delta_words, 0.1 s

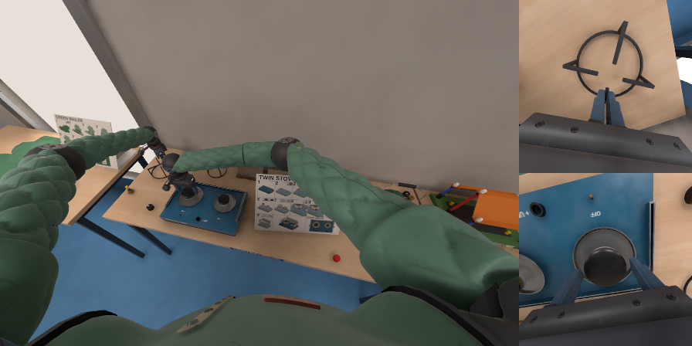R -372 752 523, 0 100 -1, -98 0 18, 84. L -600 789 779, 1 100 0, -61 0 79, 5. Base. Head -4 49. Camera 858, 0 76 65, 100 -1 0

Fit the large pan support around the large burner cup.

R up 1 L right 1 up 2 close 5 B500500500
